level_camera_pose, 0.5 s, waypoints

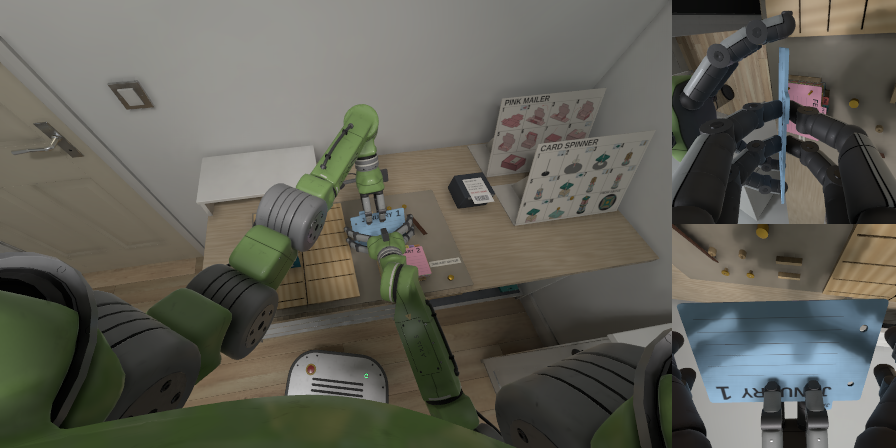R 123 662 384, -3 55 84, -98 15 -13, 126, tips 18 -91 136, 18 91 136, -18 90 136, -18 -91 136. L 109 630 397, 20 85 -49, -3 50 86, 0, tips 18 5 145, 18 -7 146, -18 -7 145, -18 5 145. Base. Camera 858, 0 86 52, 100 0 0
R531665346497555584402515487126t500500500i500500500m500500500r500500500 L527657349520585451497550586000t500500500i500500500m500500500r500500500 B500500500

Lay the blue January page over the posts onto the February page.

R531666347497555583402515487126t500506505i500495504m500496504r500506505 Lt500479487i500532480m500531482r500471482
